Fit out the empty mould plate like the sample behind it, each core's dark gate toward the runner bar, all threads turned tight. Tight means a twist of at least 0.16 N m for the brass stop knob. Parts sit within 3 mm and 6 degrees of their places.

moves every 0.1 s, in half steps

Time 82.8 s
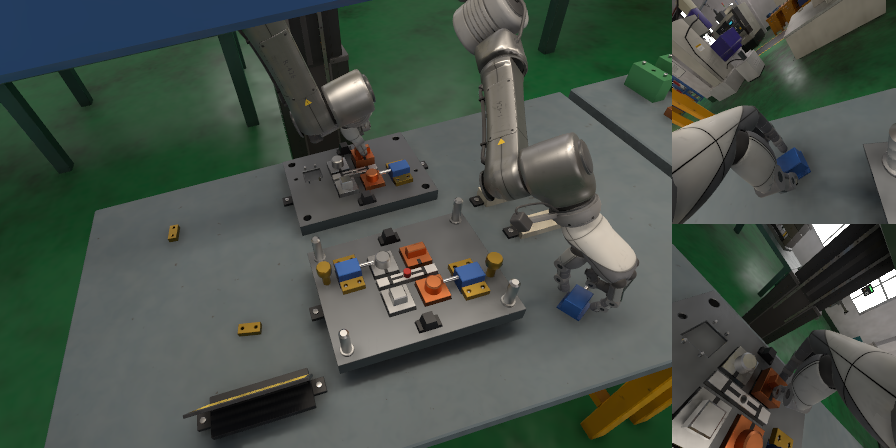C547 R497643439526596509474498597000t517539634i517562635m507549568r489547560e457517398 L582652342500600500430500572019t514475634i516425636m507453580r489457571e559581448

R497508503t503530487e496520499 L499510504t501496500i500506500
R499508502t502530487e493522496 Lt501496500i500506500e486492490
R499510504t502530487e493522496 L498498506t501496500i500506500
R498510501t502530487e495522496 Lt501496500i501506500
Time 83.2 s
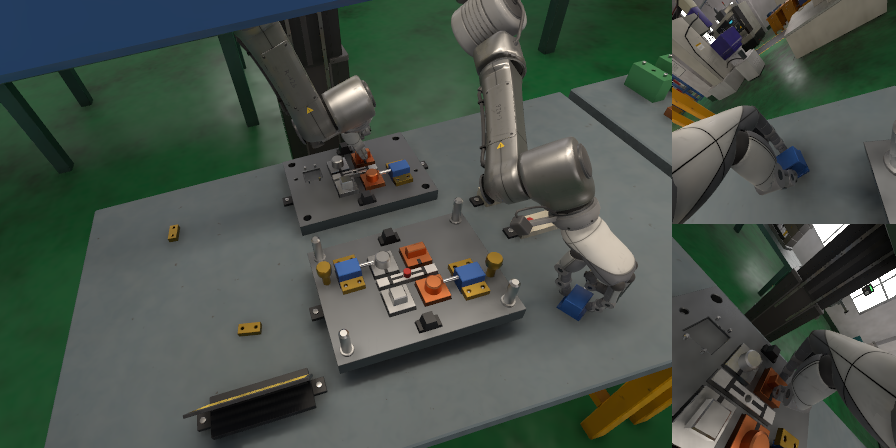C547 R497645439527596509474498597000t517539634i517562635m507549568r489547560e455520398 L582653341500600500430500572014t515472634i516430636m507453580r489457571e559582447

R497508503t502530487i506470484e495522496 Lt501491498i502510497m500500499r500500499
R498502501t502530487 Lt502478493i504522492m500500497r500500497e490492491
Rt502530486 Lt503467487i505532485m500500496
Rt502530487 Lt504467487r500500497
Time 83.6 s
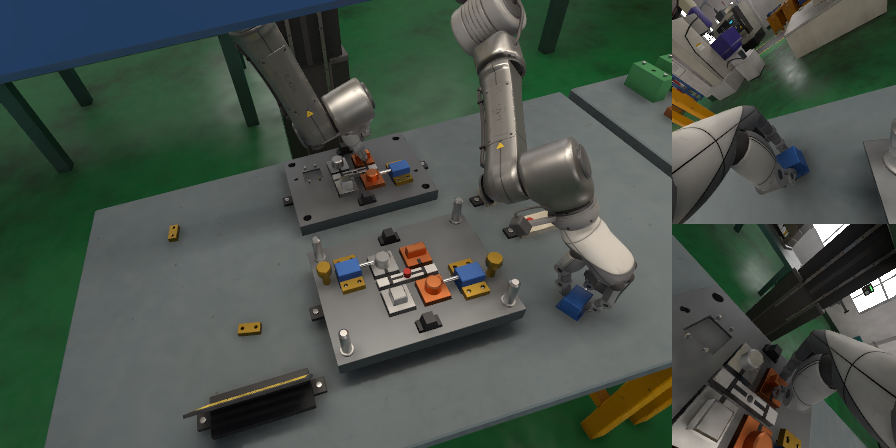C547 R497646439527596509474498597000t517539634i518562635m507549568r489547560e454522397 L582653342500600500430500572011t515470634i519432636m507453577r489457569e559582447

Rt502530487 Lt504466487i505533485m500500497r500500497
Rt502530487 Lt504467487i504533485m500500497r500500497
Rt502530487 Lt504467487m500500497r500500497
Rt502530487 L499494504t504466486m500500497r500499497
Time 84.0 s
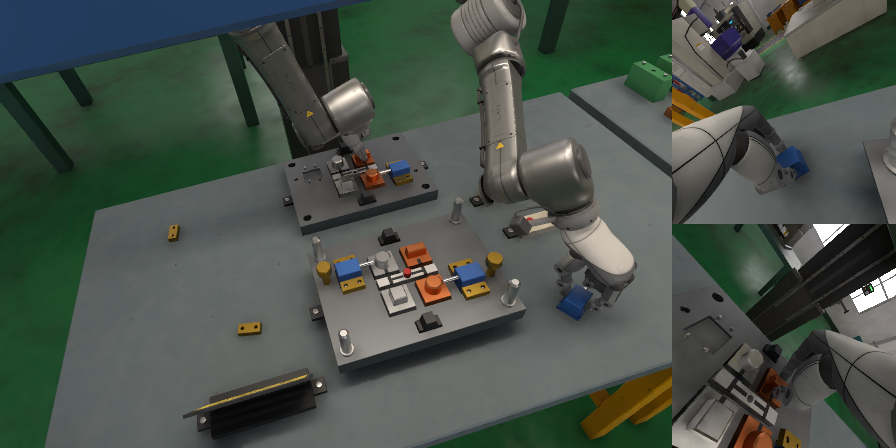C547 R497646439527596509474498597000t517539634i518562635m507549568r489547560e454522397 L582653342500600500430500572011t515470634i516432635m507453574r489457565e559582447

Rt502530487 Lt504467487m500500497r500499497
Rt502530487 Lt504467487m500500497r500499497
Rt502530487 Lt504467487m500500497
Rt502530487 Lt504467487m500500497r500499498
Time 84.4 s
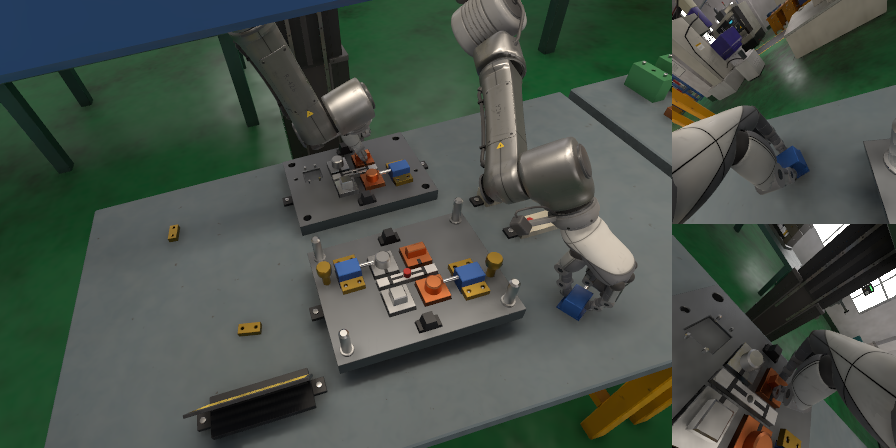C547 R497646439527596509474498597000t517539634i518562635m507549568r489547560e454522397 L582653342500600500430500572011t515470634i516432635m507453570r489456562e559582447

R499504502t502525490i505473487 Lt504467487m500499498
R499502502t501511497i502488496 L496486507t504467487r500498499
Rt500499500i500501500e496508499 L491474510t504467487m500498499
R499500502 L475460522500504500500t504467487
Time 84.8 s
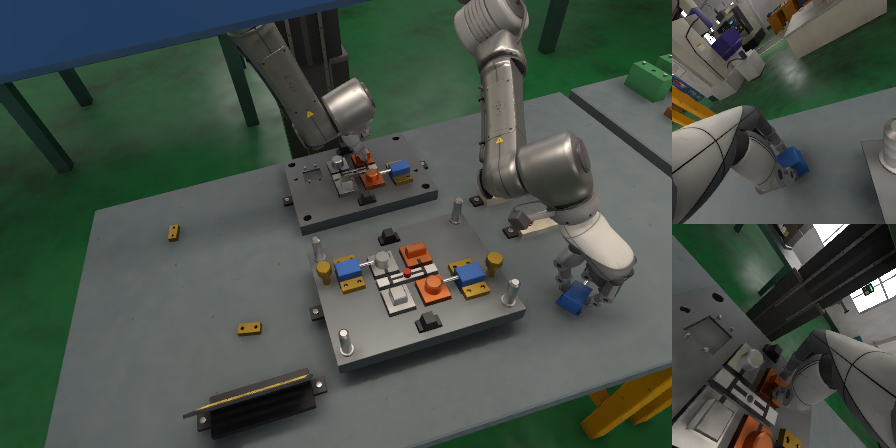C547 R497646439527596509474498597002t516538634i518563635m507549568r489547560e454523397 L581651342500600500430500572011t515470634i516432635m507452568r489454560e560583449

Re490510497 L455448535500506500500t503467487
Rt500499500i500500499 L440444549500508500500t503467487e530534546
R498496501t500498500i500501500e488510497 L427440558500508500500t503467487e526536545
R498488501t499493500i499506500m500500502r500499502e489504495 L421442563500510500500t503467487
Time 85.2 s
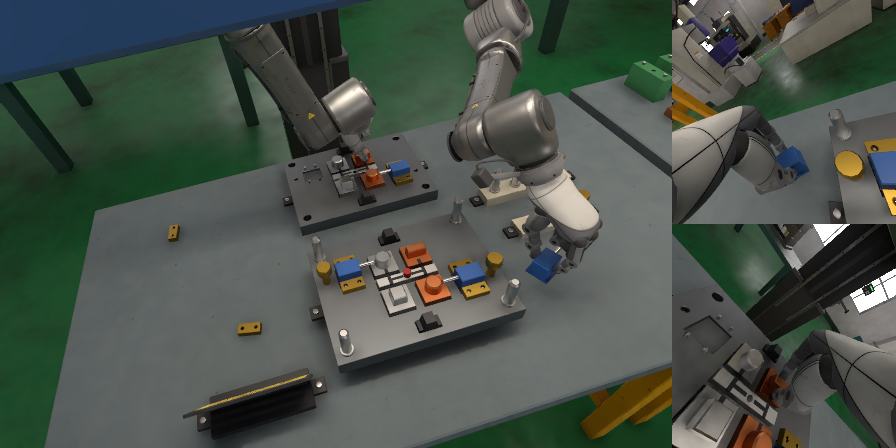C547 R497646439527596509474498597005t516536634i518564635m507549568r489547560e452524396 L570640352500600499434501575012t515470634i516432635m507451568r489453560e568590460

R498478501t498490500i499512501m500499505r500498506e491494495 L420440560500510500500t503467487
R493466494500504500500t498489500i499514500m500497506r500497507e481478492 L421444563502510501500t503467487
R488458484500508500500t498489500i499513500m500499507r500498507 L422444561502510501500t503467487
R477470466500518500500t498489500i499511500m500500507r500499505 L419448562502510501500t503467487
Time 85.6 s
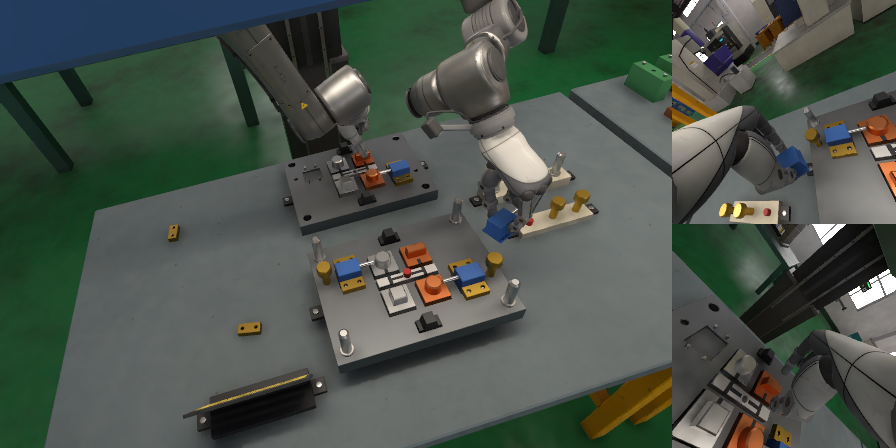C547 R496639436527596508479498598025t514523634i516581635m507546575r489544568e448519395 L551626366501600498441502580012t515470634i516432635m507451568r489453560e569596468

R466486446502530501500t498489500i500511500m500501506r500500504e415504477 L418450561502510501500t503467487
R455498426502538499500i500507500e383526474 L415462565502512499500t503467487
R450502415501544498500t499495500r500500501e378526481 L410480566502512499500t503467487
R446504413500546500500e386520492 L408500567502510501500t503467487
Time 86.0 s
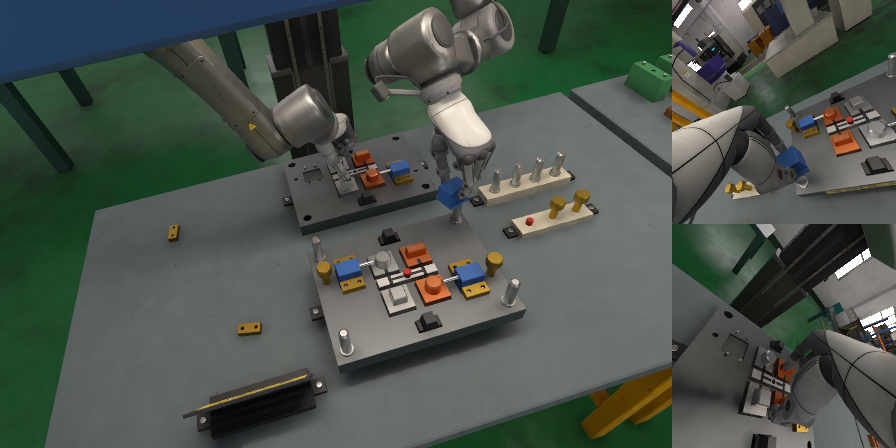C547 R486638419528596501509497600039t512513634i516589635m507547580r489544571e425521390 L533620380501600498447502585012t515470634i516432635m507451568r489453560e565601472

R448502412500548500500e396514499 L409508569502510501500t503467487
R450502413498548499500e405512504 L412516572502512501500t503467487e467526526
R450502413498546499500e414512508 L413520569502512501500t503467487e469520528
R450504413500546500500e422516511 L413522569502512501500t503467487e465522527
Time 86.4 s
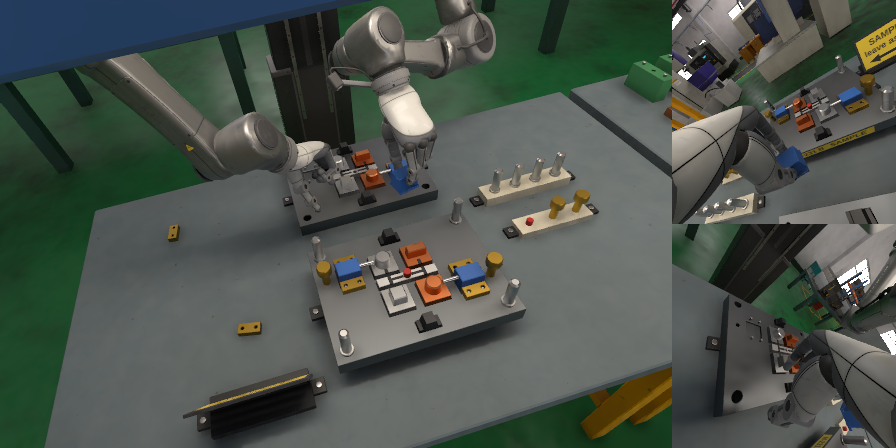C547 R475639399527596491543497590040t512513634i516589635m507547580r489544571e404523391 L514625395501600498454502589012t515470634i516432635m507451568r489453560e558607478

R450506413499548498500e429518515 L413522569502512501500t503467487e463524527
R451504411498548499500e435516515 L413522569500512500500t503467487e463522527
R451502411498548499500e443516517 L416522567500510500500t503467487e462520524
R452502413498546499500 L418522568501510502500t503467487e460520524
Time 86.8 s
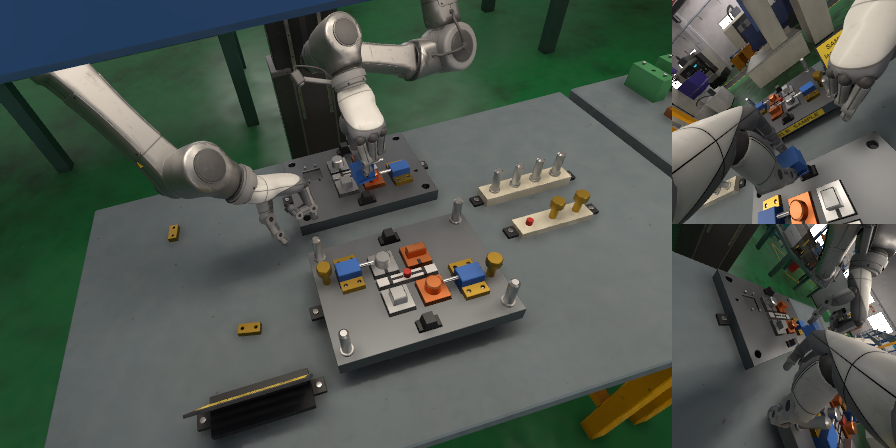C547 R464640378522596482572496569040t512513634i516589635m507547580r489544571e389526394 L495630409502600498462503592012t515470634i516432635m507451568r489453560e550612485

R454504414498546499500 L418520568501512502500t503467487e460518524
R455510412498548499500 L417522570502512501500t503467487e457516525
R455516412498548499500 L418524568500510500500t503467487e458514523
R456524414498546499500 L426530562500510500500t503467487e464512523
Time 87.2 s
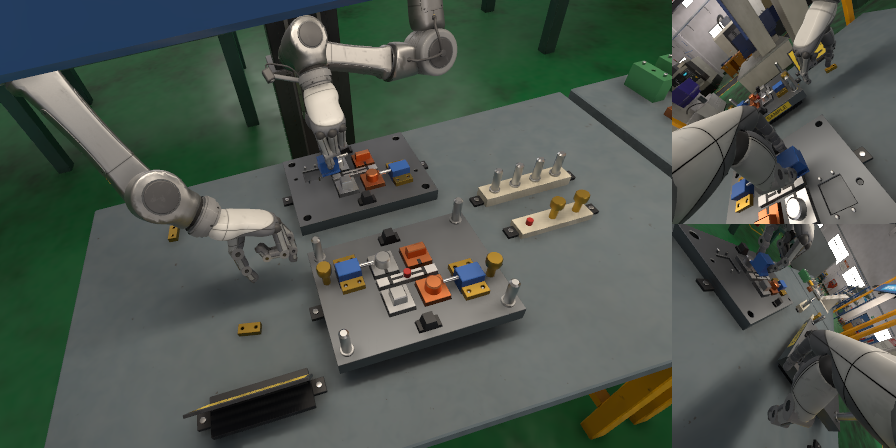C547 R453643358515596476592496539040t512513634i516589635m507547580r489544571e381531397 L477636424501600497470503595012t515470634i516432635m507451568r489453560e541616491

R458528417498544501500 L436532554501508502500t503467487e469510522
R462528424498540501500 L455524539501506502500t503467487
R470526433496536499500 L472514525t503467487
R479520452496528499500 L488506513500502500500t503467487
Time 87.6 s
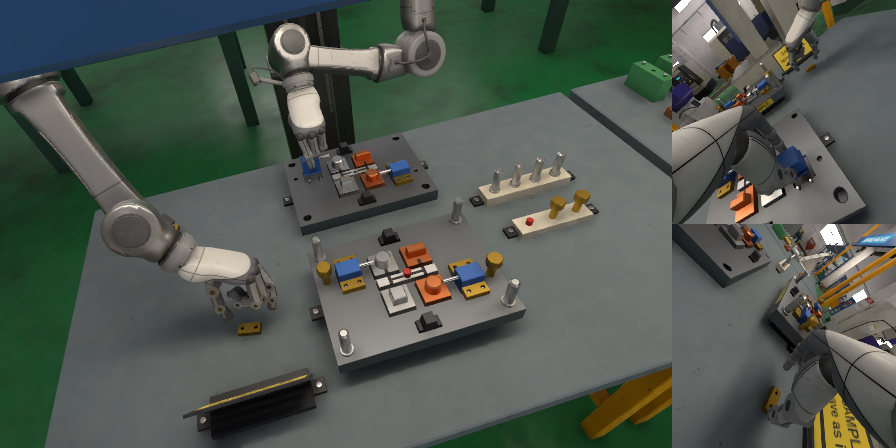C547 R444650342507596472599496511040t512513634i516589635m507547580r489544571e379540399 L468641431501600498473502596012t515470634i516432635m507451568r489453560e535618495

R487510471498518501500 Lt503467487
R497502489498508501500 L501496502t503467487
Lt503467487
R503498503 Lt502467487
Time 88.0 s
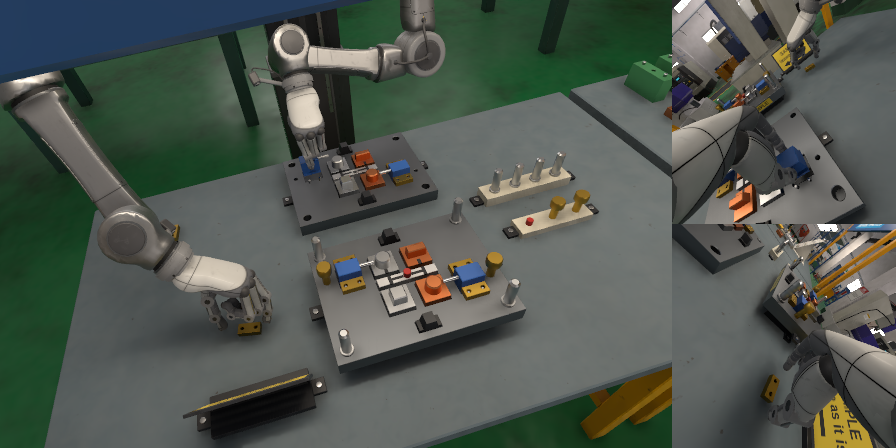C547 R443651339505596471600496506040t512513634i516589635m507547580r489544571e379542400 L468641431501600498474502596012t515470634i516432635m507451568r489453560e535618495

Lt502467487
Lt502467487
Lt502467487
Lt502467487
R505496504 L504498501t502467487
R507496504 Lt502467487
L503498503t502467487
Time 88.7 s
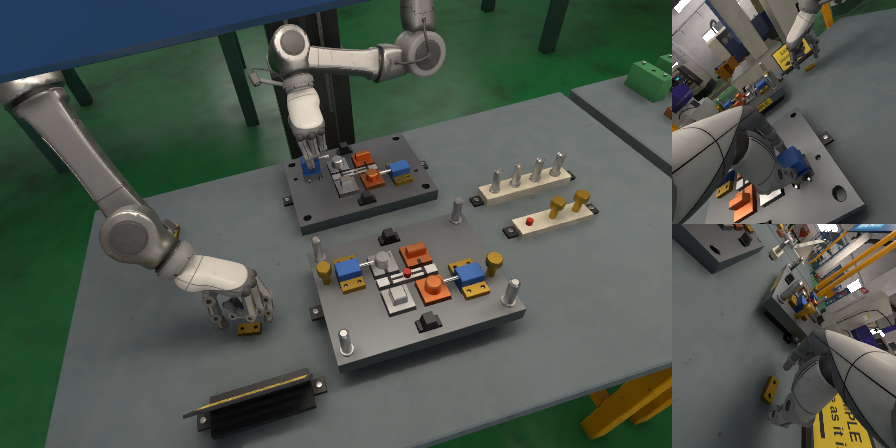C547 R443651339505596471600496506040t512513634i516589635m507547580r489544571e379542400 L468641431501600498474502596012t515470634i516432635m507451568r489453560e535618495

Lt502467487
Lt502467487
Rt500502500i500498500 L501498502t502467487
R499504502t501505500i500495500 L502502501501500502500t502467487
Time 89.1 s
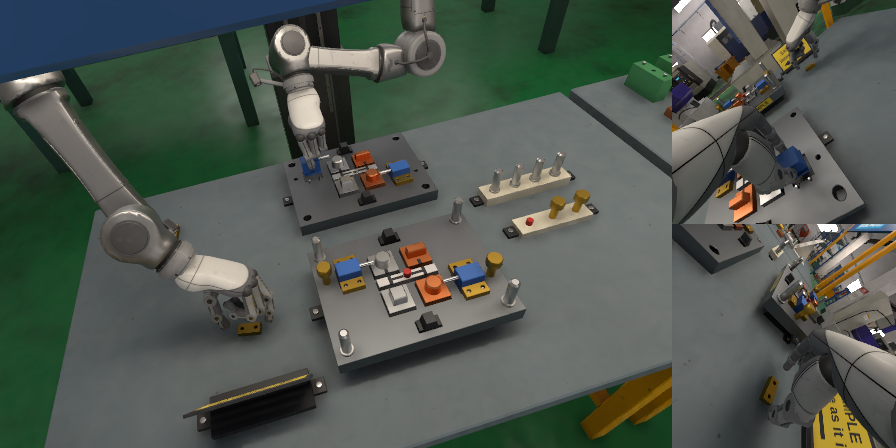C547 R443651339505596471600496506038t512513634i516588635m507547580r489544571e379542400 L468642431501600498474502596012t515470634i516432635m507451568r489453560e536618495

R498512499 L504506501503498505500t502467487
R500518500499502502500t500502500i500495500 L504510501t502467487
R501522502t500501500i500495500 L501514502501500502500t502467487
R501518504t500501500 L501512502t502467487
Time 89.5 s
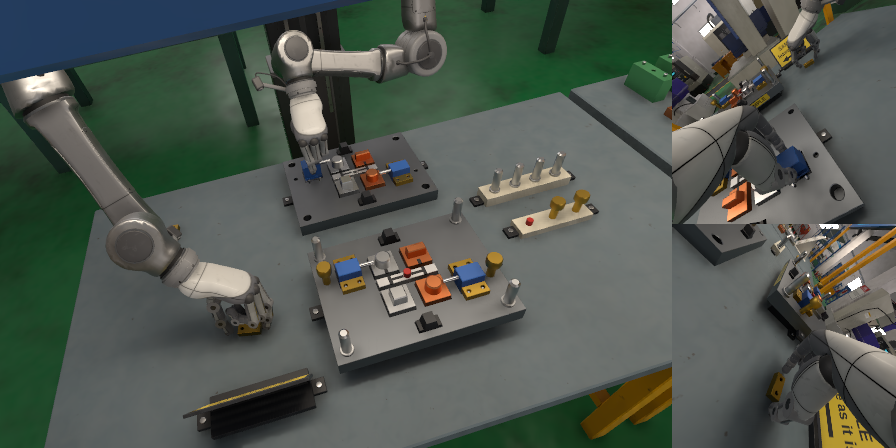C547 R443656338504596471600497505032t513517634i516582635m507547580r489544571e381546400 L468645431498600500473500596012t515470634i516432635m507451568r489453560e536618497

R499510504t500502500i500495500 L501508502500500500500t502467487
R499502502t500503500i500496500 L501508502t502467487
R501502502t500504500i500496500 L501508502t502467487
Rt501504500i500496500 L501504502t502467487
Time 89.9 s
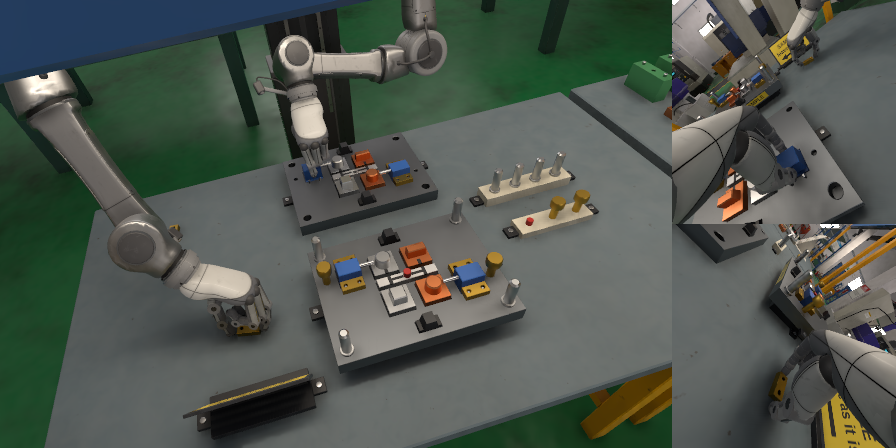C547 R443656338504596471600497505028t513518634i516577635m507547580r489544571e381547400 L468647431498600500473500596012t515469634i516432635m507451568r489453560e537618497

Rt501505500i500496500 Lt502467487
Ri500496500 Lt502467487
Rt501505500i500496500 Lt502467487
Rt501506500i500495500 L501502502t501473491i505527489
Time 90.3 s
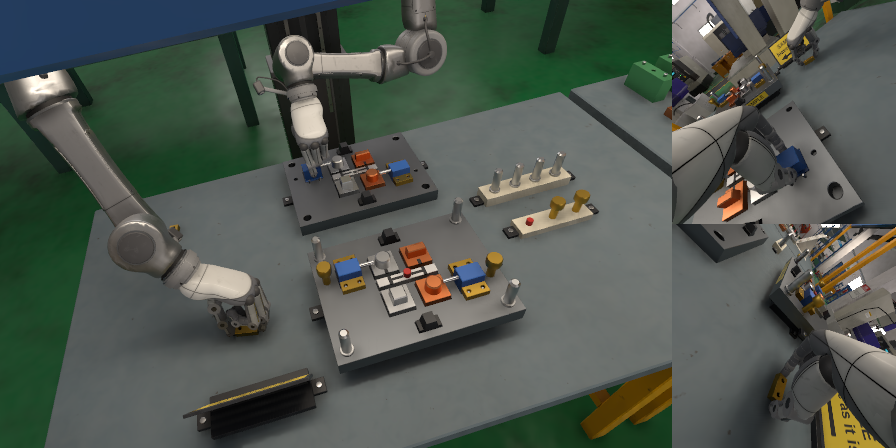C547 R443656338504596471600498505025t513519634i516574635m507547580r489544571e381547400 L468647431498600500473500596012t515469634i516432635m507451568r489453560e537618497

Ri500501500 Lt500489497i502511497
Rt501513498i501490497m499500499r500500499 L501500502t500501500i499500500
Rt502525494i503478493m500500497r500500497 Li499500500
R503500505t503536489i505467487 L501498502t500501500i499500500
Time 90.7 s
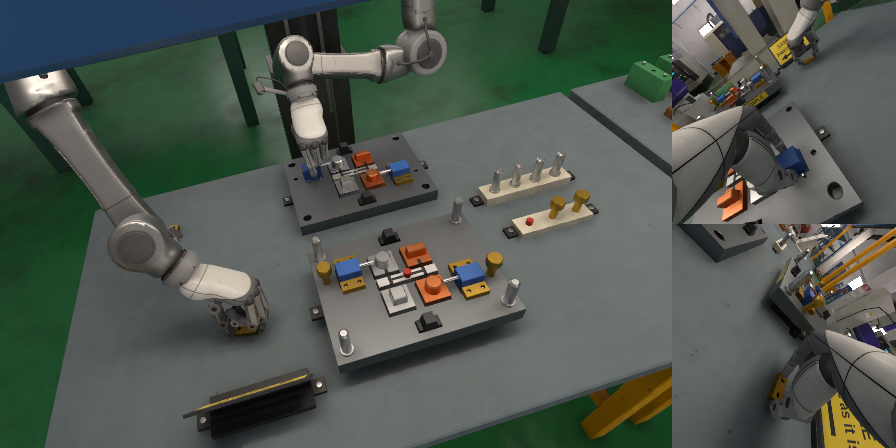C547 R443656338504596471600498505022t514521634i516571635m507547578r489544569e381547400 L468647431498600500473500596015t515472634i516430636m507451568r489453560e537618497

R504490507t503536489i505469488m500500497r500500497 Li500499500
R505480512t504536489i504468487m500500497r500500497 L502496501t500502500i500498500
R509472528501498498500t503532490i496471488m500500497r500500497 L501486502t499505499i500494499m500500502r500501503
R515466548501496498500t503524494i493478492m500500497r500500497 L503474503m500502507r500502506
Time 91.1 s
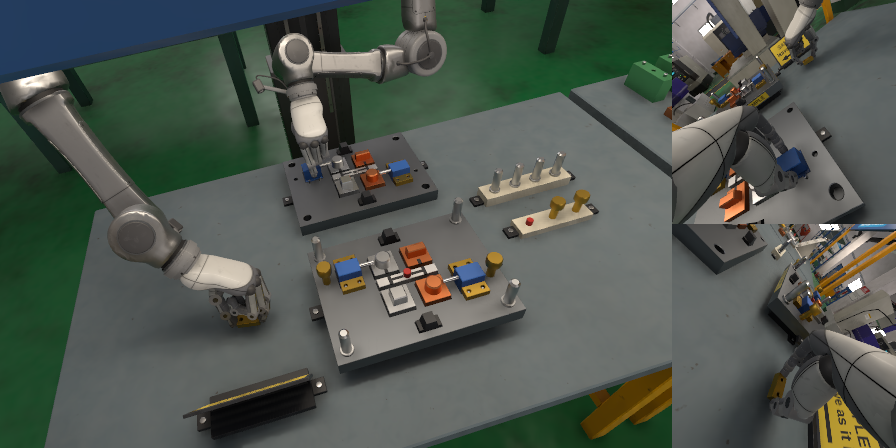C547 R444652342505596471600497506022t514522634i516572635m507547574r489544566e378544401 L468645431498600500473500596020t514475634i516426635m507451569r489454562e536618497

R522472575500494500500t503518496i501484495m500500497r500501497 L508462500t500503500m499501506r500503507e501496484
R528480596500494500500t503522495i503480494m500500497r500501497 L518456495t500500501m499500506r500502507e506494479
R532484603500492500500t504526494i504477493m500500497r500501497 L540468485m499500506e525494484
R533484608500492500500t504529492i505473490m500500497 L564484475t500498500m500502504r500500503e546492491
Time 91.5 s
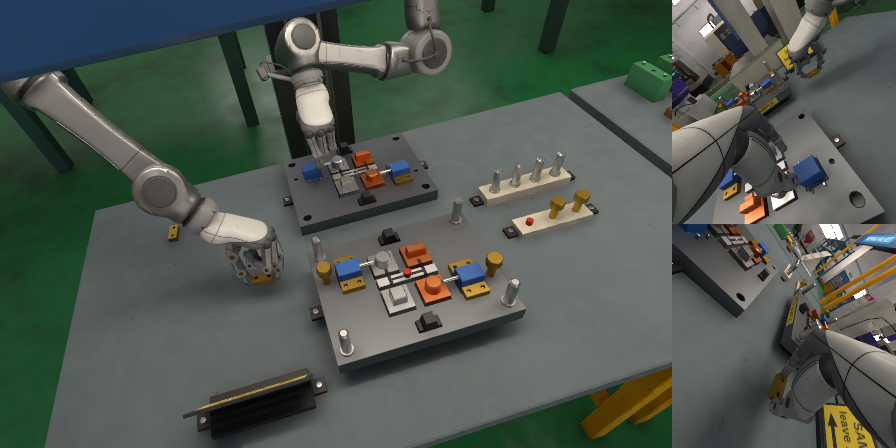C547 R450648362506595471599497511022t514522634i517572635m507547571r489545562e368542405 L474638428498600500473500596022t514476634i516423635m507453577r489457570e539617495

R536484606500492500500t504532491i505470489m500500497r500501498 L584496468m500501504e564490496
R534486606501492498500t505534489i505467486m500501498 L596500463499500498500r500500501e573486498
R533486608502492499500t505534489m500501498r500502499 L599502462e577482500
R531486607502492501500t505534489 L599502460e579478502
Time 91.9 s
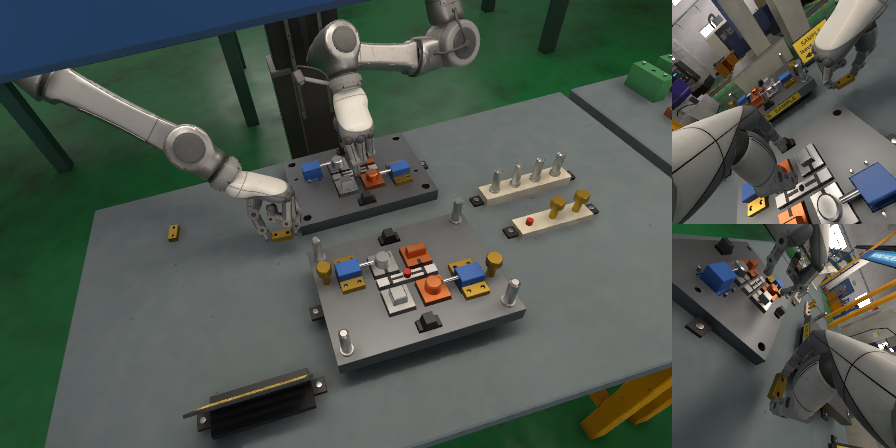C547 R457645385508595471599497517022t514523634i516572635m507548568r489546560e361546411 L495638420499600499473500596020t514475634i516423635m507453580r489457571e554614495

R532484605500492500500t504534489 L601502461e576476503
R533486608501492498500t504534489 L601504461498500499500e574474505
R533486608501492498500t504534489 L599506462e571472508
R532486605500492500500t504534489 L599508462e567470507
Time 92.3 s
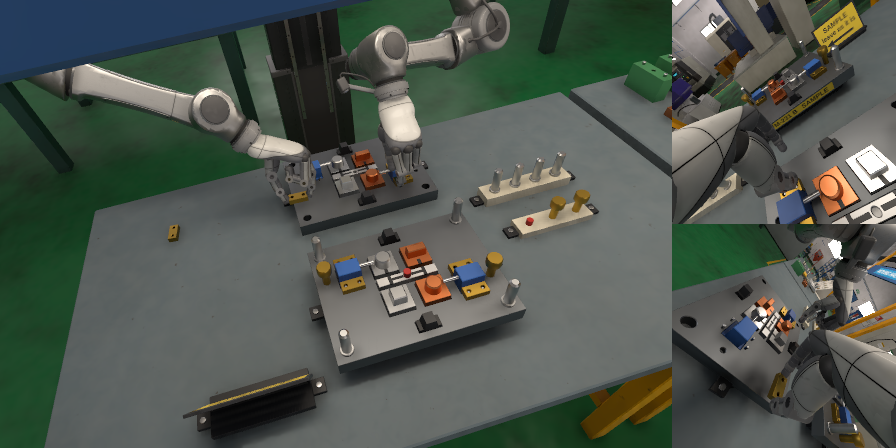C547 R464642408510595472597497522022t514523634i516572635m507548567r489547560e359552415 L517640411499600499473501596020t514475634i516423635m507453580r489457571e570609496

R530486598502492501500t504534489 L601510461e562468508
R527488587502494501500t504534489 L601510461496500499500e558466507
R519492564500496500500t504534489 L599510460e555466505
R512494539500496500500t504534489 L599510462e549466502
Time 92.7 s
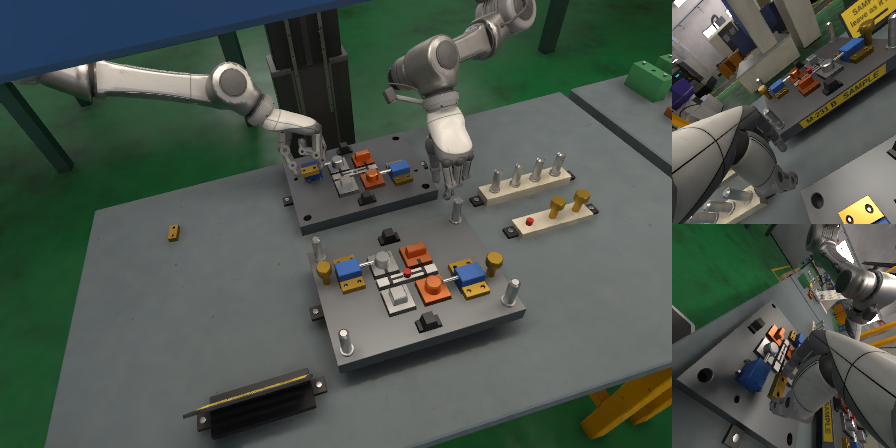C547 R469640424510595472597497526022t514523634i516572635m507548567r489547560e360559417 L538642401500600498473502596020t514475634i516423635m507453580r489457571e584602498

R506496521t504534489 L599508462e544466500
Rt504534489 L599508460499498498500e540466499
Rt504534489 L599508460
Rt504534489 L599510462
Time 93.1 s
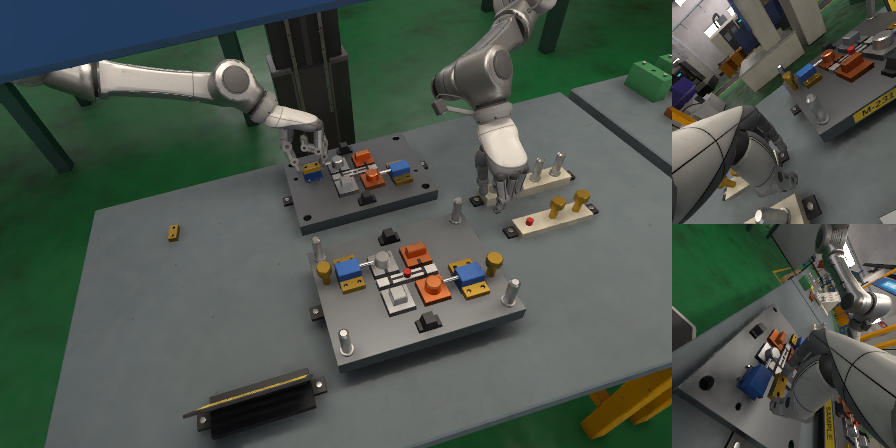C547 R470640426511596473596497527022t514523634i516572635m507548567r489547560e361560417 L560645392501600498473502596020t514475634i516423635m507453580r489457571e593594497

Rt504534489 L589508466498500499500
Rt503534489 L577506470
Rt503534489 L556502479
Rt503534489 L534502489
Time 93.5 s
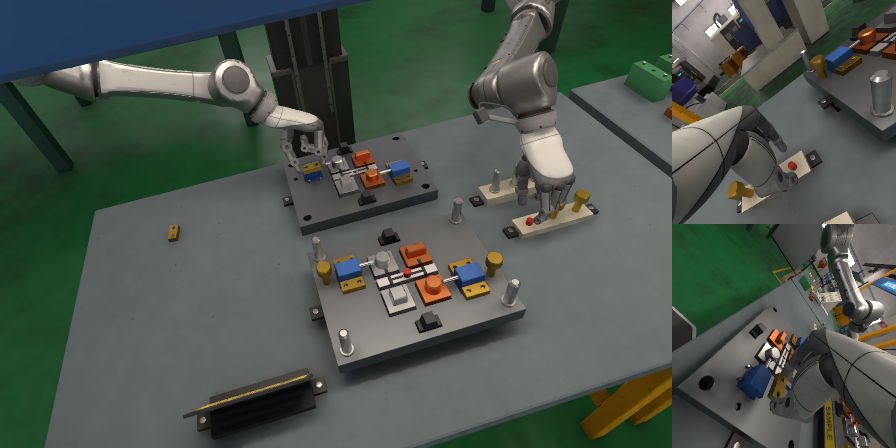C547 R470640426511596473596497527022t514523634i516572635m507548567r489547560e361560417 L576646386500600498473502596020t514475634i516423635m507453580r489457571e597589496

Rt503534489 L516500496498500499500
Rt503534489
Rt503534489
Rt503534489
Rt503534489 L498498501
Rt503534489
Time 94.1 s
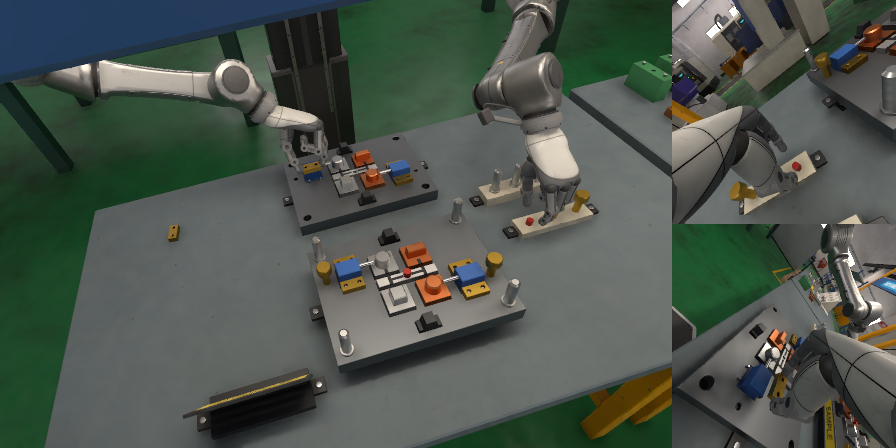C547 R470640426511596473596497527022t514523634i516572635m507548567r489547560e361560417 L577646386501600497473503596020t514475634i516423635m507453580r489457571e598589496

R498500501t503534489 L498498501
R496500501t503534489 L496498501
Rt503534489
Rt503534489
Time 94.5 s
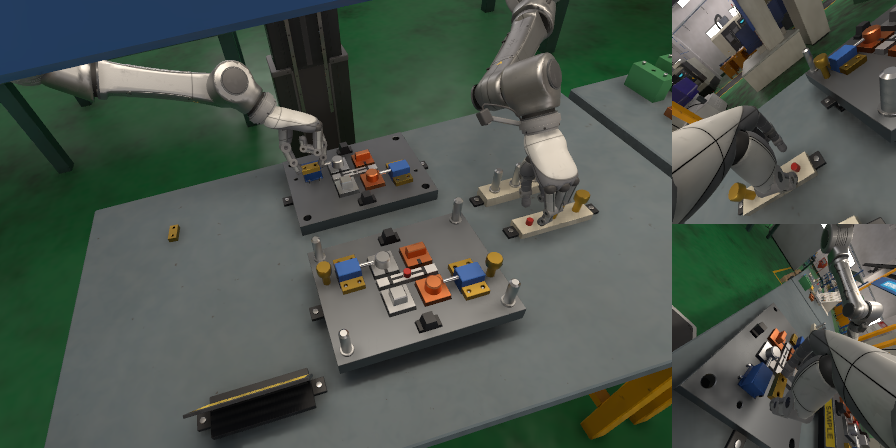C547 R469640425511596473596497527022t514523634i516572635m507548567r489547560e361560417 L576646386501600497473503596020t514475634i516423635m507453580r489457571e597589496

Rt503534489
Rt503534489
R501502502t502534489 L499502502t500498500i500502500
R505508504502500499500t502534489 L501508502t501494500i500505500
R506514502504500499500t502534489 L501516504t501491500i500509500
R504518501t502534489 L501522504498500499500t502489500i501511500
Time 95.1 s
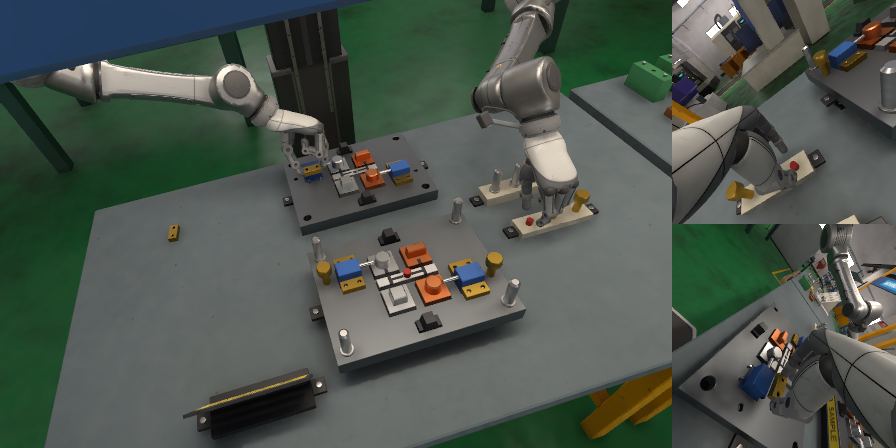C547 R470642426511596474596496527022t514523634i516572635m507548567r489547560e362561417 L576648386501600497473503596013t515470634i516427635m507453580r489457571e597590496

R501520502502500501500t502534489 L501522502t502491500i501511500e494506498
R499516504t502534489 L501514502t500495498i501506498
R499512502t502534489 L499506502t500502500i499500500
R499510502t502534489 Lt500495499i500505499
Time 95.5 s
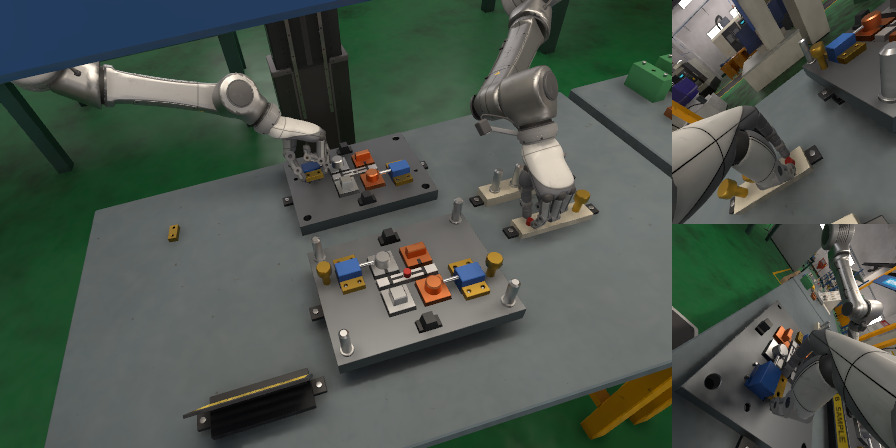C547 R470646426511596475596496527022t514523634i516572635m507548567r489547560e362564418 L577652386501600496473504596002t516463633i517436634m507453580r489457571e596591496

R499510502t502534489 L499502502t502483495i503517495m500500497r500500498
R499514502t502534489 Lt503471488i505529487r500500497
R499514502t502534489 Lt503469486i506530485m500500496r500500497
Rt502534489 Lt503471487i505528486m500500497r500500497
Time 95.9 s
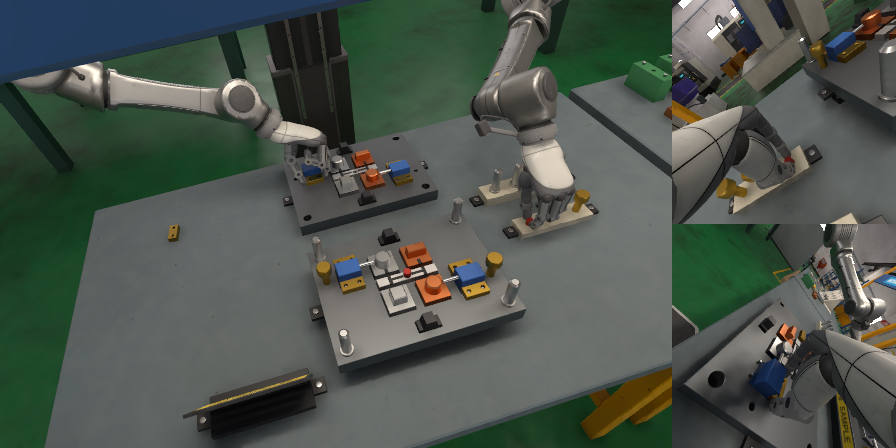C547 R470649426511596475596496527022t514522634i516572635m507548567r489547560e363565418 L577652386501600496473504596000t517461633i519438635m507453577r489457568e596591496

Rt502534489 Lt503473488m500500497r500500497
Rt502534489 Lt503474489i505526488m500500497r500500497
Rt502534489 Lt503476490i505524489m500500497r500500497
Rt500520495i503481494 L499496502t502478491i504522490m500500497r500499497
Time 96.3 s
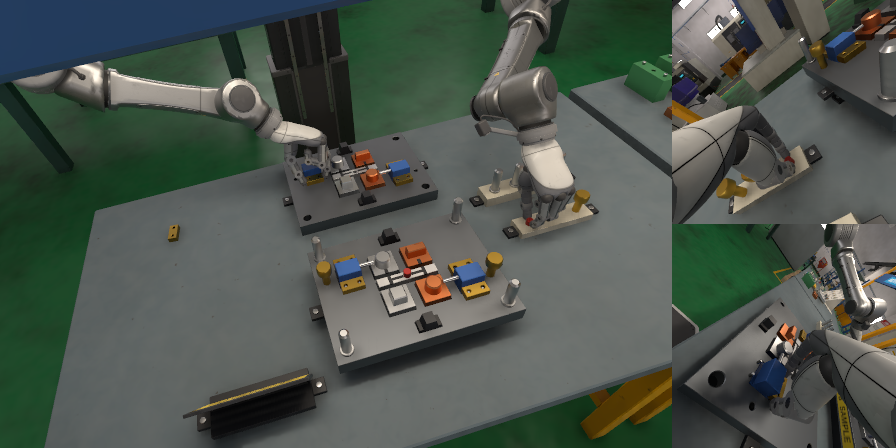C547 R470649426510596475596497527022t514522634i516572635m507548567r489547560e363565418 L577652386501600496473504596000t517461633i517438635m507453573r489457565e596591496

Rt500502500i500498500 L499490502t502479492i504521491m500500497r500499497
R499502502t500499500i500501500 L499482502t502480493i504520492m500500497
R498500501 L499474502t502481493i500520491m500500497r500499498
Rt500499500i500501500 L495474503t502482493m500499498
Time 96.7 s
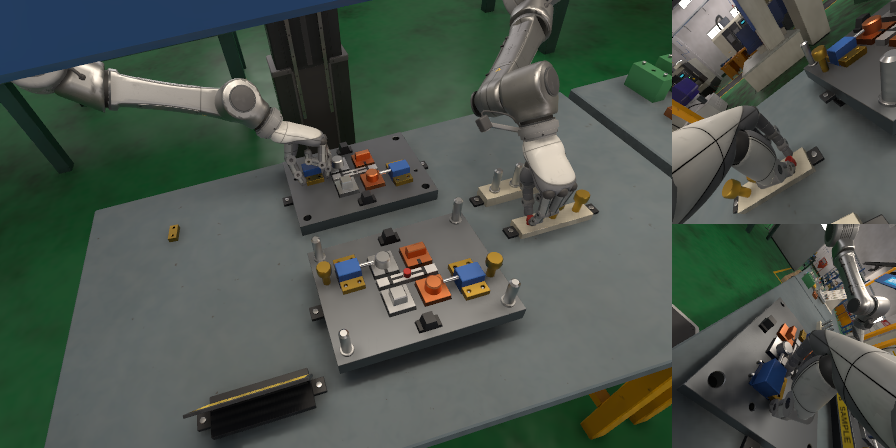C547 R470649426510596475596497527024t514521634i516574635m507548567r489547560e363565418 L577649386501600496473504596000t517461634i521438635m507453570r489455562e597590497

R498500501 L483482508t502482493i499519492m500499498r500499499
R496494501t499495500i500504500 L466488517t502482493i503518493r500498499
R492486500t499492500i501510500m500499506r500498505 L444488529t502481493
R494478500t499491500i501513500r500497507 L426486539t503481493i504519492
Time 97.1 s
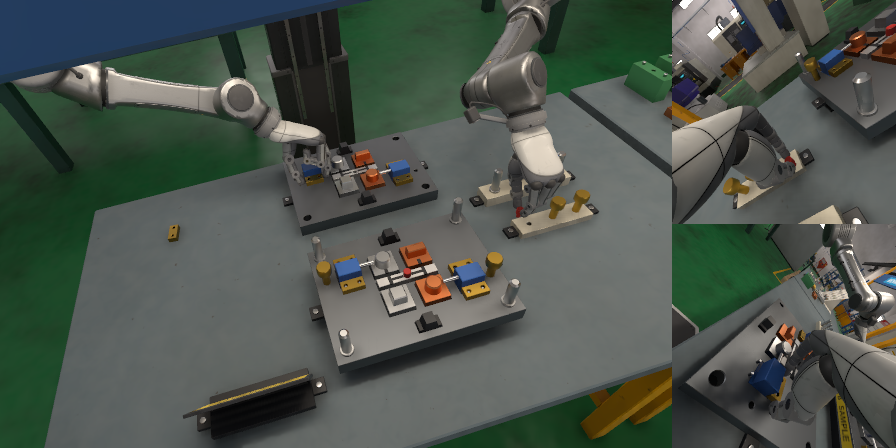C547 R469647425511596475596496527030t513517634i516579636m507548568r489547561e362564418 L570646389501600496473504596000t517461634i517438635m507452568r489453560e596591498

R495474503i500511500m500501508r500497507 L412482545e479522508
R492470500500504500500t500498500m500500507r500499506 L404482549e474526505
R483466495502512501500i500502500 L404482549e468530503
R465472490504522501500m500499504r500500503 L404484551t503480492i500520491e462532501
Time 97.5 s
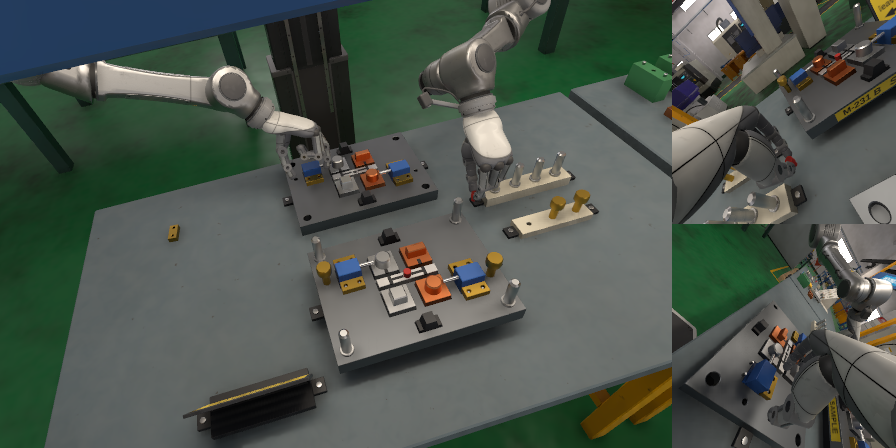C547 R467641425510596475597496523041t512512634i516589636m507547578r489544570e359560418 L550643399501600496473504596000t517461634i521438635m507452568r489453560e590597501

R440490483506536500500 L402482551e457532498
R420504475506548500500 L402480551e452532494
R408512471508556500500 L403482549e448532493
R403514468509560498500 L403484549t504479492e443534490
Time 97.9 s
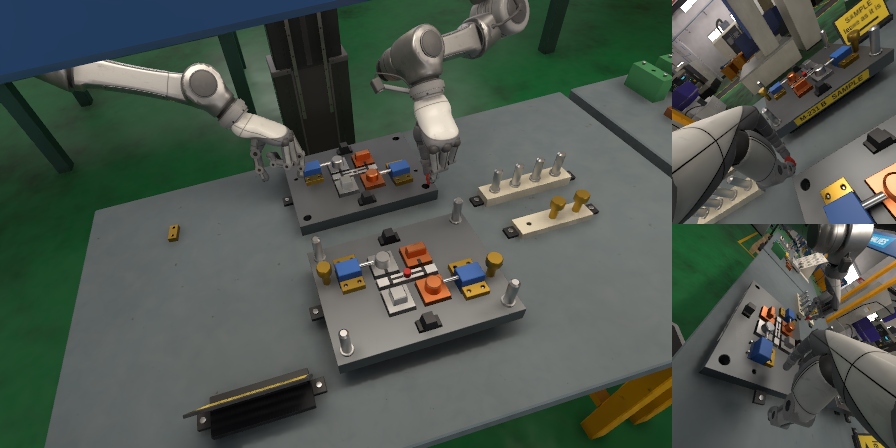C547 R451641419502598480599496489040t512512634i516589636m507547580r489544571e345559432 L528639410501600496473504596000t517461633i517438635m507452568r489453560e580605501

R402516465509562498500 L404484549e439534488
R402516465507562498500 L404486549e434532491
R402514465507562496500 L406490550e429528494
R401514467507562496500 L411502549e432526499
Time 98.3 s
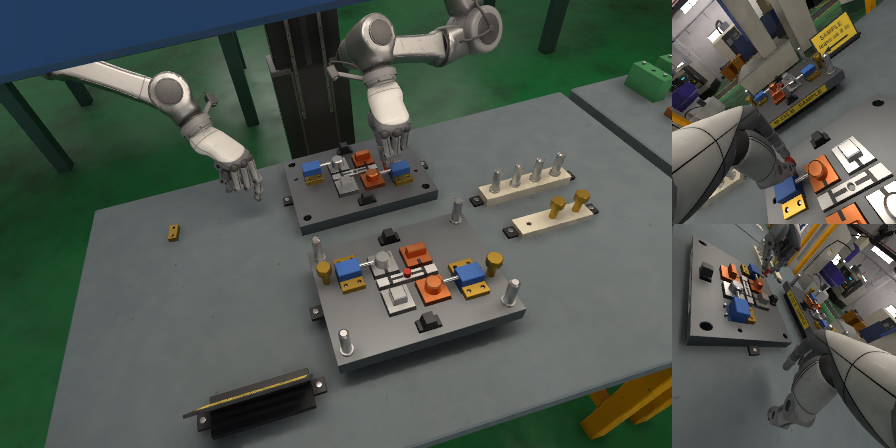C547 R429644412497599488583496445040t512512634i516589636m507547580r489544571e333556449 L507636421501600496473504596000t517461633i517438635m507452568r489453560e566612500

R401516467506560495500 L421520542e441522504
R401516467504562495500 L441528533
R401514467504562493500e479492550 L462524522
R405514468504560493500e484492539 L480514513
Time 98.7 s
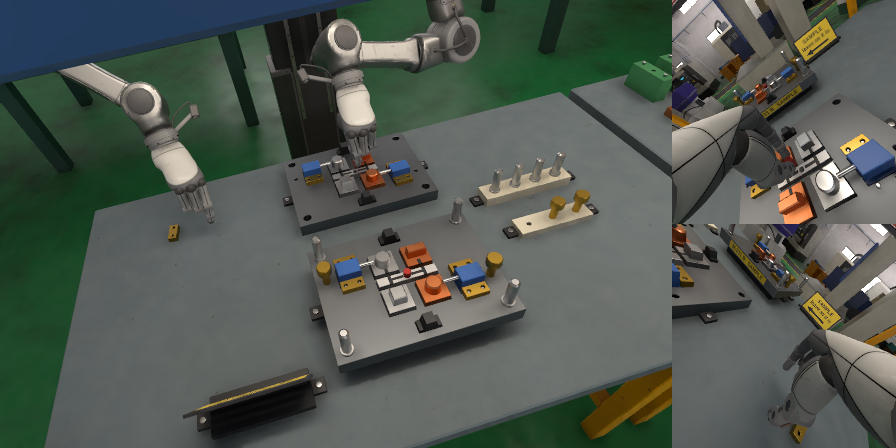C547 R407648405498600495550497414040t512512634i516589636m507547580r489544571e327554461 L493641428501600496473504596000t517461633i517438635m507452568r489453560e556616502

R413514470502554494500e489494532
R430510477499544496500 L501500502
R452506486499530496500
R474504495501516498500
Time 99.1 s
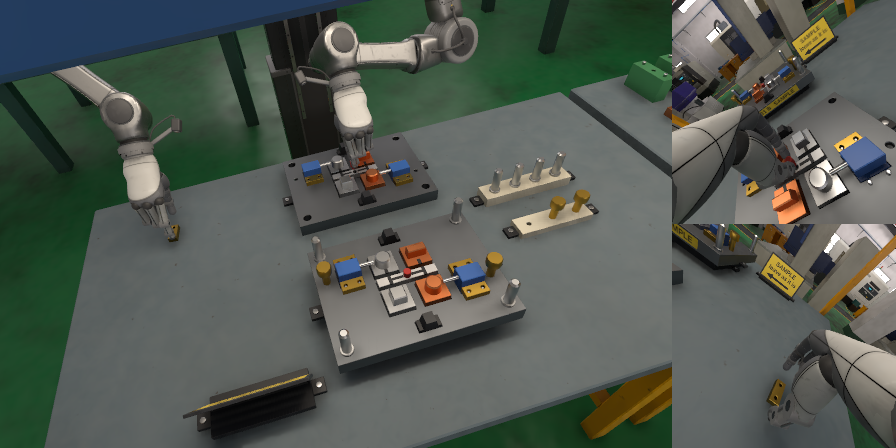C547 R392650399501600497520496402040t512512634i516589636m507547580r489544571e325552467 L492642428501600496473504596000t517461633i517438635m507452568r489453560e555616502

R490502499500508500500
hold
hold
hold
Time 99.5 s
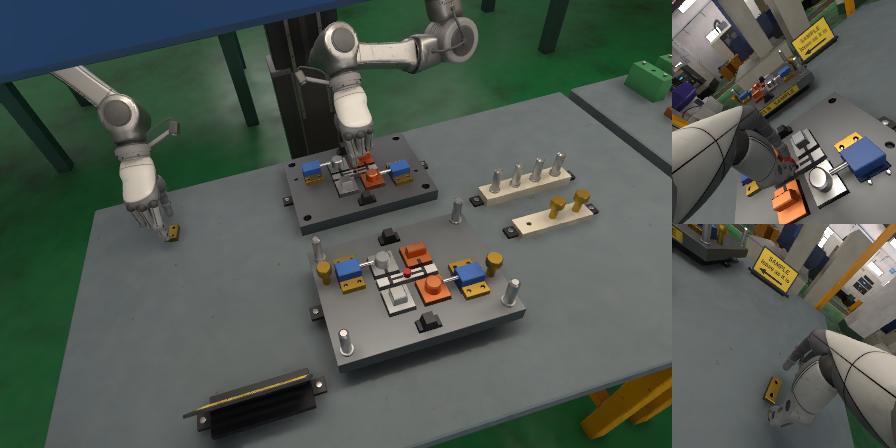C547 R390651399501600497516497401040t512512634i516589636m507547580r489544571e325553468 L492642428501600497473504596000t517461633i517438635m507452568r489453560e555616502

hold
R503496503
L505498504
R504498501
hold
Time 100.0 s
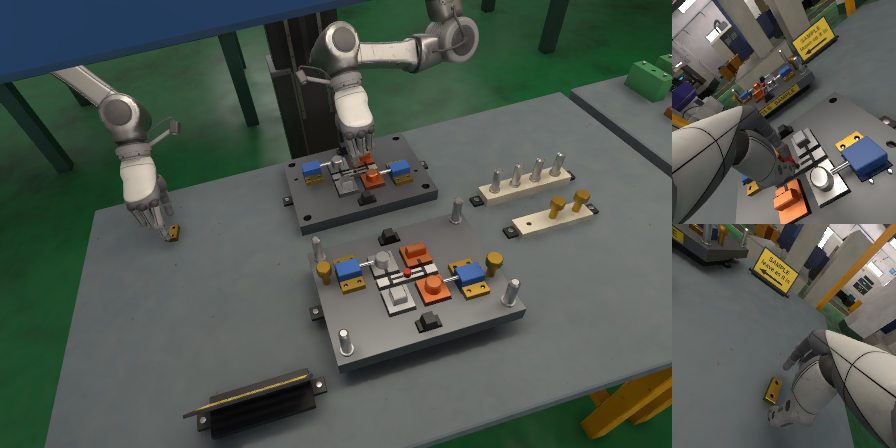C547 R391650399501600497516496401040t512512634i516589636m507547580r489544571e325553467 L493641428501600496473504596000t517461633i517438635m507452568r489453560e556616503

hold
hold
R499504502499500502500t500501500i500497500 L499502502
R498514501t501503500i500495500 L499504502498500499500
R498522499 L501506502
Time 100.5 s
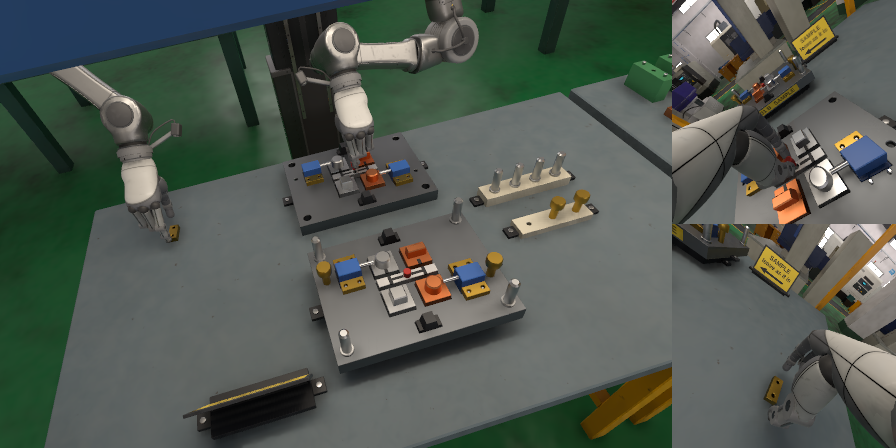C547 R390652399500600496516496401038t512513634i516587636m507547580r489544571e326555468 L493642428501600496473504596000t517461633i517438635m507452568r489453560e556616503

R500524500500502500500t501503500i500495500 L501508502
R501518502i500495500 L501510502t503480492
R501508502t500502500i500495500 L501510502
R501502502t501502500i500494500 L501508502
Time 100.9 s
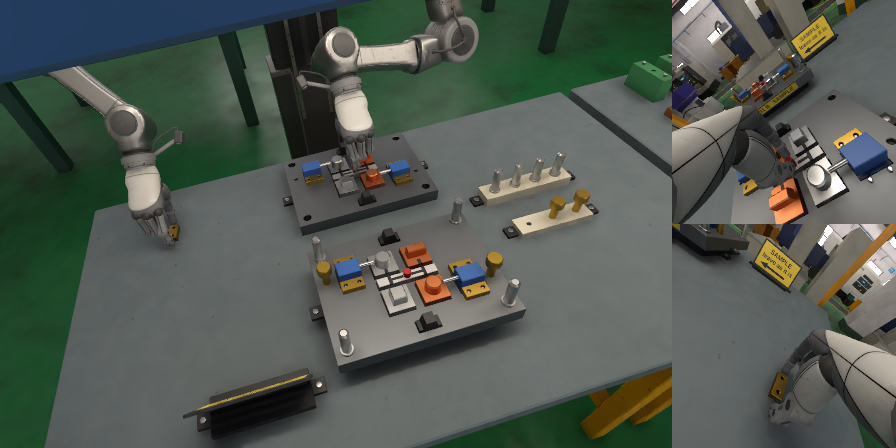C547 R390656398500600497515497401032t513516634i516581636m507547580r489544571e327558468 L493644428501600496473504596000t517461633i517438635m507452568r489453560e556616504

Rt501503500i500494500 L501508502
Rt501504501i500494500 L502510501
Ri500494500 L502510501
Rt501505500i500494500 L501506502
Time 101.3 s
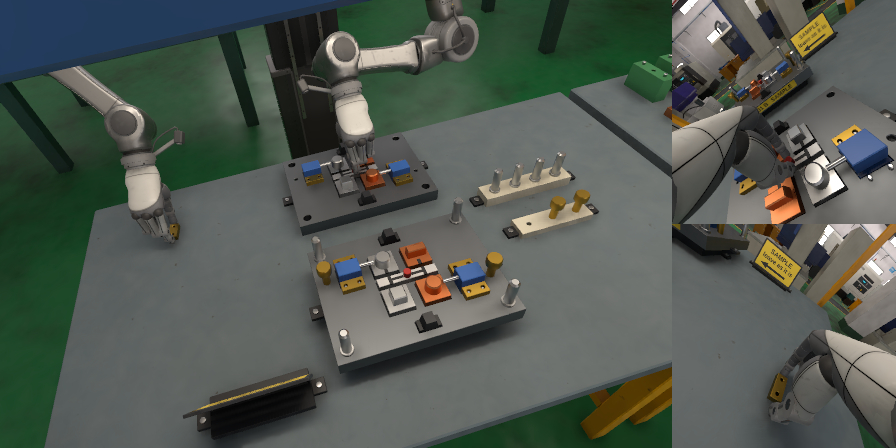C547 R390656398500600497516497401028t513516634i517574636m507547580r489544571e327558468 L493646428501600496473504596000t517461633i517438635m507452568r489453560e556616504

Rt501506500i500494500
Rt501507500i500494500 Lt503479492i504521491
Rt501507499i501493498
R501500502t502521496i503482494m500500498r500500498 Lt502484494i502517493
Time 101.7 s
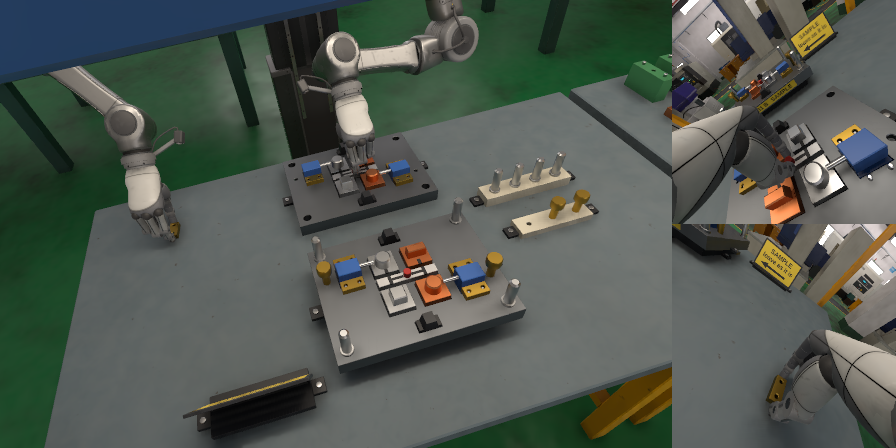C547 R390656398500600497516497401026t513517635i516570636m507547580r489544571e327558468 L493646428501600496473505596000t517461633i519438635m507452568r489453560e556616504

R503490503t503534491i505471488m500500496r500500497 Lt501495498i499506498
R507478504498496499500t504538489i506469486r500500497 L499500502t500501500i499500500
R518470509500490500500t504538489i506467485m500500497r500500497 L501498502i500499500
R530470517500482500500t504537489m500500497r500500497 Li500499500
